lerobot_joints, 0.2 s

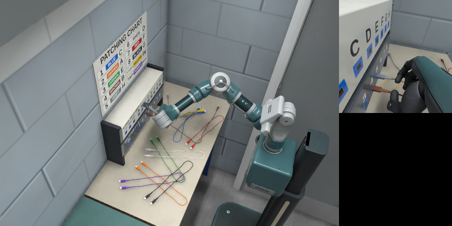R joints 117 10 -124 80 -100 102 -14, 646 -107 132, 48 -19 -86, -14 -98 14, 6, tips 17 32 106, 18 63 109, 7 44 66, -10 42 58, -22 41 52. Torso joints 539. Base. Camera 166 935 1345, 25 -65 -72, -92 -40 4
{"j1.pos": 116.8, "j2.pos": 9.7, "j3.pos": -124.3, "j4.pos": 80.1, "j5.pos": -99.6, "j6.pos": 101.9, "j7.pos": -13.8, "grip.pos": 7, "thumb_x.pos": 16.8, "thumb_y.pos": 32.0, "thumb_z.pos": 106.2, "index_x.pos": 17.7, "index_y.pos": 62.8, "index_z.pos": 109.0, "middle_x.pos": 6.8, "middle_y.pos": 43.6, "middle_z.pos": 66.4, "ring_x.pos": -10.4, "ring_y.pos": 42.0, "ring_z.pos": 58.4, "little_x.pos": -22.1, "little_y.pos": 40.8, "little_z.pos": 52.2, "t1.pos": 539.0, "forward.pos": 0.0, "left.pos": 0.0, "turn_left.pos": 0.0}

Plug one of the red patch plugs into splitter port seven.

{"j1.pos": 119.8, "j2.pos": 12.7, "j3.pos": -122.9, "j4.pos": 90.9, "j5.pos": -97.3, "j6.pos": 105.0, "j7.pos": -7.4, "grip.pos": 6, "thumb_x.pos": 16.7, "thumb_y.pos": 31.6, "thumb_z.pos": 105.9, "index_x.pos": 18.2, "index_y.pos": 62.8, "index_z.pos": 108.4, "middle_x.pos": 5.8, "middle_y.pos": 43.7, "middle_z.pos": 72.4, "ring_x.pos": -9.4, "ring_y.pos": 39.0, "ring_z.pos": 62.4, "little_x.pos": -21.1, "little_y.pos": 39.8, "little_z.pos": 57.2, "t1.pos": 539.0, "forward.pos": 0.1, "left.pos": 0.0, "turn_left.pos": 0.0}
